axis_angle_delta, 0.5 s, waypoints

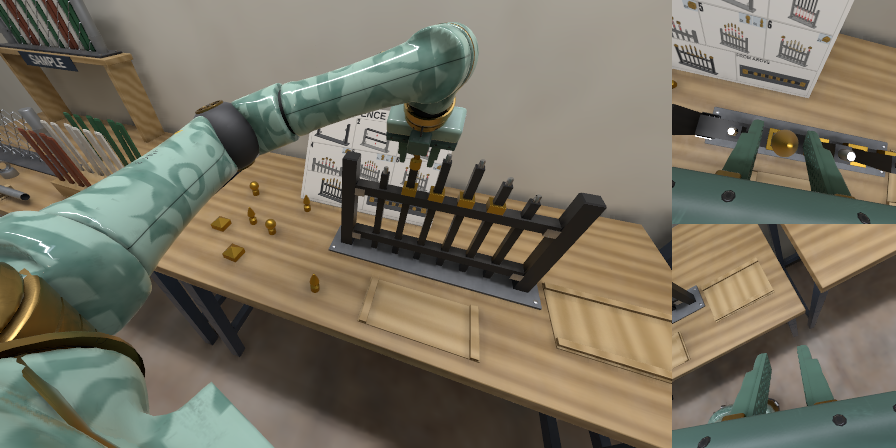R 408 -463 394, 50 0 -86, 0 -100 0, 28. L 645 185 289, 48 13 -87, 26 -97 0, 42. Base. Head 35 44. Camera 180 47 551, 59 42 -69, 58 -82 0

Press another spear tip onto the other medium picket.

right position: 0.0 0.0 0.0
left position: -7.4 0.1 -0.3; rotation: 0.03 0.03 1.00 5.8
